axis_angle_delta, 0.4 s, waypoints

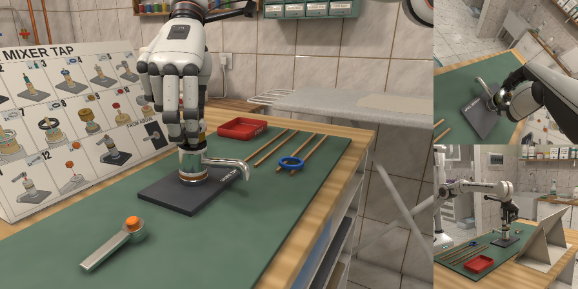R 603 357 122, 0 0 -100, -57 82 0, 41, tips 23 35 177, 34 97 178, 9 97 177, -15 60 79, -31 59 72. Camera 181 697 296, 68 -65 -35, -69 -72 -2

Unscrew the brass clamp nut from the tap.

position: 0.0 0.1 0.2; rotation: -0.38 0.41 -0.83 1.3; gripper: 2.8; thumb: 0.0 0.0 0.0; index: 0.0 0.0 0.0; middle: 0.0 0.0 0.0; ring: 0.0 0.0 0.0; little: 0.1 0.0 0.1
